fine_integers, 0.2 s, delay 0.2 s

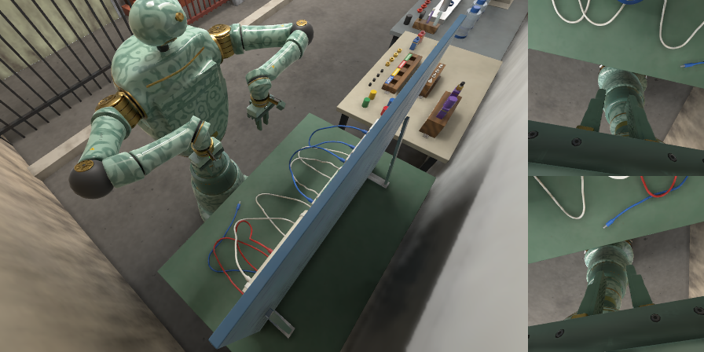R 322 -142 1098, 1 1 -100, -1 -100 -1, 30. L 326 137 1095, 1 -1 -100, 1 -100 1, 30. Base. Camera 811 -370 1859, -36 36 -86, 77 64 -6
32218,-14159,109777,-31353,110,-131,2954,32612,13688,109461,31361,86,159,2956,0,0,0

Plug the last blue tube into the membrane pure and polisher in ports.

32182,-13984,109815,-31373,107,-137,2954,32581,13862,109453,31342,89,164,2955,-1101,-3508,1
